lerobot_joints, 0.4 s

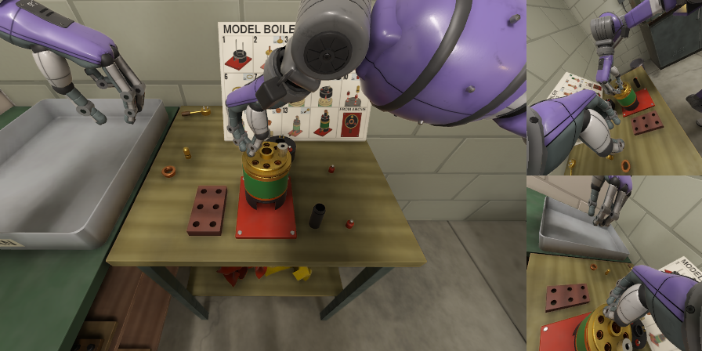R joints 119 33 -76 115 72 -72 37, 485 23 159, 0 0 -100, 69 73 0, 6, tips 23 38 123, 24 57 124, 7 61 126, -10 43 56. L joints 107 61 -46 102 111 -91 -31, 472 224 233, 0 0 -100, -26 97 0, 26, tips 15 -27 124, 24 -68 126, 7 -67 125, -10 -40 66. Torso joints 354. Base. Head 0 48. Camera 186 0 411, 67 0 -74, 0 -100 0
{"right_j1.pos": 118.9, "right_j2.pos": 32.8, "right_j3.pos": -75.9, "right_j4.pos": 114.7, "right_j5.pos": 71.8, "right_j6.pos": -71.9, "right_j7.pos": 36.7, "right_grip.pos": 7, "right_thumb_x.pos": 22.5, "right_thumb_y.pos": 37.6, "right_thumb_z.pos": 123.0, "right_index_x.pos": 23.5, "right_index_y.pos": 56.7, "right_index_z.pos": 124.5, "right_middle_x.pos": 7.1, "right_middle_y.pos": 61.0, "right_middle_z.pos": 125.8, "right_ring_x.pos": -9.8, "right_ring_y.pos": 42.5, "right_ring_z.pos": 56.1, "left_j1.pos": 107.5, "left_j2.pos": 60.9, "left_j3.pos": -45.9, "left_j4.pos": 101.6, "left_j5.pos": 110.6, "left_j6.pos": -91.2, "left_j7.pos": -30.9, "left_grip.pos": 27, "left_thumb_x.pos": 15.0, "left_thumb_y.pos": -26.6, "left_thumb_z.pos": 124.1, "left_index_x.pos": 24.0, "left_index_y.pos": -67.5, "left_index_z.pos": 125.8, "left_middle_x.pos": 6.7, "left_middle_y.pos": -67.3, "left_middle_z.pos": 124.8, "left_ring_x.pos": -9.7, "left_ring_y.pos": -40.4, "left_ring_z.pos": 65.9, "t1.pos": 353.7, "forward.pos": 0.0, "left.pos": 0.0, "turn_left.pos": 0.0, "pan.pos": -0.1, "tilt.pos": 48.0}

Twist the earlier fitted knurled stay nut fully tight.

{"right_j1.pos": 121.3, "right_j2.pos": 28.3, "right_j3.pos": -78.5, "right_j4.pos": 118.4, "right_j5.pos": 60.7, "right_j6.pos": -86.0, "right_j7.pos": 67.8, "right_grip.pos": 0, "right_thumb_x.pos": 18.5, "right_thumb_y.pos": 57.2, "right_thumb_z.pos": 114.8, "right_index_x.pos": 21.6, "right_index_y.pos": 48.1, "right_index_z.pos": 120.9, "right_middle_x.pos": 5.1, "right_middle_y.pos": 45.1, "right_middle_z.pos": 119.4, "right_ring_x.pos": -9.8, "right_ring_y.pos": 42.6, "right_ring_z.pos": 56.0, "left_j1.pos": 107.4, "left_j2.pos": 60.8, "left_j3.pos": -46.0, "left_j4.pos": 101.8, "left_j5.pos": 110.4, "left_j6.pos": -91.1, "left_j7.pos": -30.7, "left_grip.pos": 26, "left_thumb_x.pos": 15.1, "left_thumb_y.pos": -26.5, "left_thumb_z.pos": 124.1, "left_index_x.pos": 24.3, "left_index_y.pos": -66.7, "left_index_z.pos": 124.9, "left_middle_x.pos": 6.7, "left_middle_y.pos": -67.4, "left_middle_z.pos": 124.9, "left_ring_x.pos": -9.8, "left_ring_y.pos": -39.9, "left_ring_z.pos": 65.3, "t1.pos": 354.4, "forward.pos": 0.1, "left.pos": 0.2, "turn_left.pos": 0.0, "pan.pos": -0.1, "tilt.pos": 48.0}
